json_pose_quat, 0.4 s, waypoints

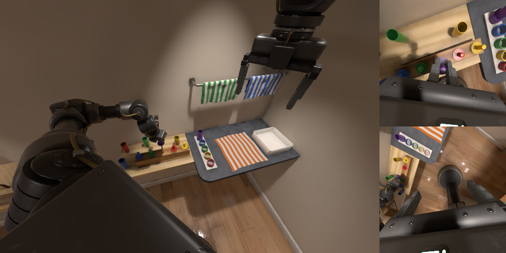R 454 56 618, 0 0 -100, 0 -100 0, 110. L 434 482 180, 33 11 -94, 30 -95 0, 14. Base. Head 35 44. Camera 118 47 780, 60 41 -69, 57 -82 0
{"right": {"position": [0.454, 0.056, 0.618], "rotation": [0.000, 1.000, 0.000, 0.000], "gripper": 0.110}, "left": {"position": [0.434, 0.482, 0.180], "rotation": [0.028, -0.973, -0.151, -0.172], "gripper": 0.014}, "base": [0.000, 0.000, 0.000], "head": [0.603, 0.761]}

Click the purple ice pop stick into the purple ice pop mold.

{"left": {"position": [0.517, 0.473, 0.195], "rotation": [0.025, -0.974, -0.146, -0.173], "gripper": 0.000}}
